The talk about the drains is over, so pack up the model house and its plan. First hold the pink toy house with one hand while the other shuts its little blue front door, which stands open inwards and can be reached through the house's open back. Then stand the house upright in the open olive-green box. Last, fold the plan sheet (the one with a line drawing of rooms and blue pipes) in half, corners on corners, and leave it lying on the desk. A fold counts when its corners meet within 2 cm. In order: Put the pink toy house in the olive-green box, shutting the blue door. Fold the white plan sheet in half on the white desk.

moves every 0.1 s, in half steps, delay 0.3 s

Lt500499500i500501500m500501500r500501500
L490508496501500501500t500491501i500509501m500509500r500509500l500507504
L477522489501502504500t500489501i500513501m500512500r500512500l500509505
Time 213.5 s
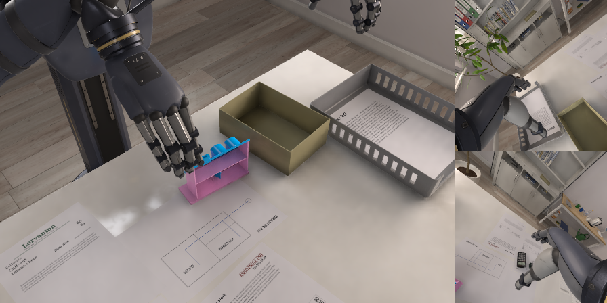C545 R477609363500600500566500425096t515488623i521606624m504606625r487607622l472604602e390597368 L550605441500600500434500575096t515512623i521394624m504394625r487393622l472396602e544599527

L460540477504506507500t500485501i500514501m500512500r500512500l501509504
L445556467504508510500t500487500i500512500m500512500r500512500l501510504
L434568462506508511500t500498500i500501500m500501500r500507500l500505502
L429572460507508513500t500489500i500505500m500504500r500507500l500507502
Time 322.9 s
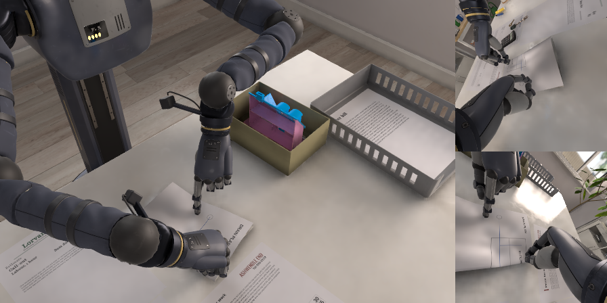C545 R487688357505600502591494542000t513540625i518549625m507544567r490541560l479541554e394647377 L486687406503599517515483597000t532422595i529389621m505460564r490462559l478463555e532641489

R445498535t503515496m500501498r500501498l500500498 Li499501501
R460524525
R482536513t502504499i499503501m500500501r500500501l501500500
R496536504m500499505r500499505l501499504 Li500502501
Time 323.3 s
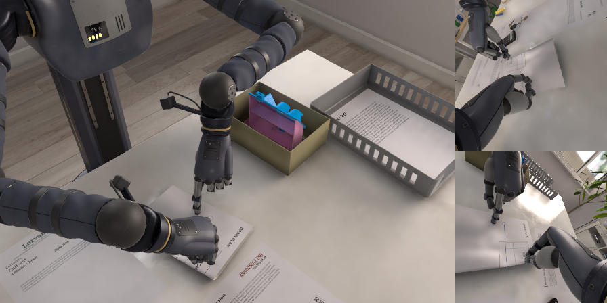C545 R481682361505600502591495541000t513539626i517548624m507544564r490542557l478541552e385646375 L486687406503599517515483597000t532422595i529389621m505460564r490462559l478463555e532641489

R500524500t503510497i501494498m500499506r500498506l501498505
R500508500t503514496i502489496m500500504r500499503l500499503
R499488501i502488496m500501499r499501499l500500499
R493468507t503513496m500500497r500500497
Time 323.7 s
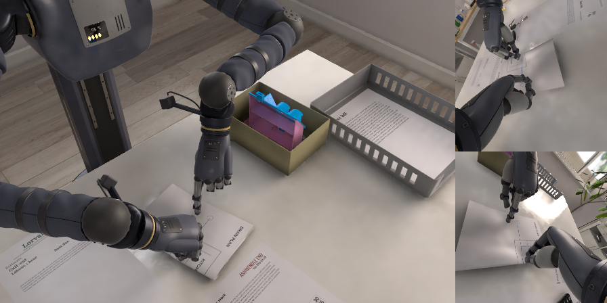C545 R476688364505600502591494541000t513540626i517551626m507544566r490542559l479541553e379650376 L486687406503599516515483597000t532422595i529390621m505460564r490462559l478463555e532641489

R467462521m500500497r500501497l501501498
R443474537m500500497r500501497l500501498
R445500535l500501498
R463522525m500501498
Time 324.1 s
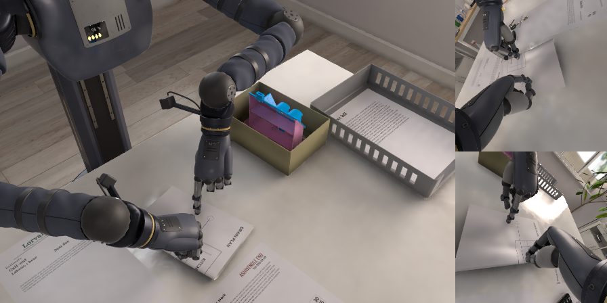C545 R474683365505600502591495542000t512541625i517549625m507544566r490541559l478540554e375648375 L486687406503599516515483597000t532422595i529390621m505460564r490462559l478463555e532641490

R482536513t504503499i500502501m500500502r500500502l500500501
R496536504m500499505r500499505l501499504e490506504 Li500502500
R500524500t504511497i501493498
R500504500t503514496i501489496m500500501r500500501l501499501 L501502501
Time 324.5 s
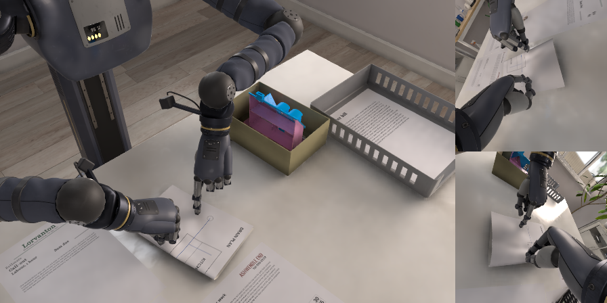C545 R465684371505600502591495541000t512541625i517549625m507545564r490542557l478541552e366649377 L486687406503599516515483597000t532422595i529390621m505460564r490462559l478463555e532641489

R499488501t503514496i502489496m500500497r500500497l500501498
R493468504l500500498
R469462520m500500497r500501497l500501498
R445474538i501490496m500501498l500501498
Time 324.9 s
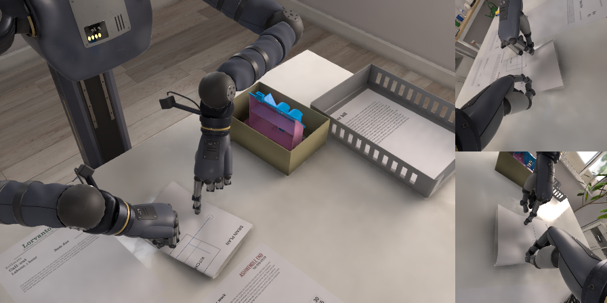C545 R464688372505600502591495542000t512541625i517549625m507544568r490542561l479540555e365649377 L486687406503599517515483597000t532422595i529390621m505460564r490462559l478463555e532641489

R445500535m500501498r500501498
R460522525 Li499501501
R482536513t503504499i500499500m500500502r500499501l501499502
R496536504t503503498m500499505r500499504l501498504
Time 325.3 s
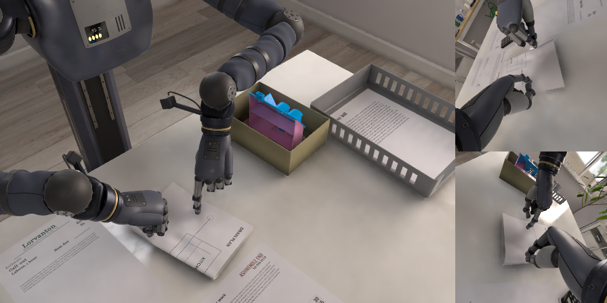C545 R456681377505600502591495541000t512541625i518550625m507544564r490543557l478542552e355646378 L486687406503599517515483597000t532422595i529390621m505460564r490462559l478463555e532641490

R500524500t503512496i502490496m500499504 Li499501501
R500506500t503513496i502489495m499500500r499500500l500501500 L500500500
R500488500i501489496m500500497r499501498l500501498 L500484500
R501464499r500500498 L500464500
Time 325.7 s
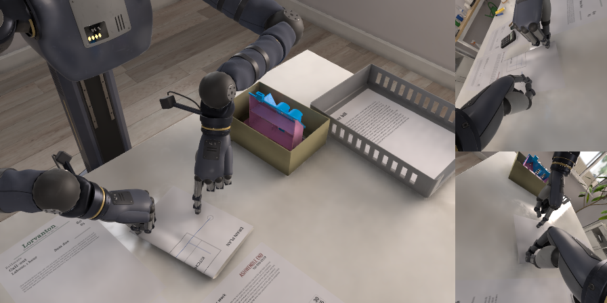C545 R452688380505600502591495542000t513541625i517551626m507544566r490542558l479541553e352647379 L486687406503599517515483597000t532422595i529390621m505460564r490462559l478463555e532641490

R500434489t503501500i499499500m500500501r500500501l501499501 L501434504e510464493
R497414480t503482501i498519502m500500506l500500502 L501416513i501499499e516450496
R494412460t504470500i498532501m500499508r500499506l501499505 L501406524
R493418445i498531500m500500507l500499504 L503408537
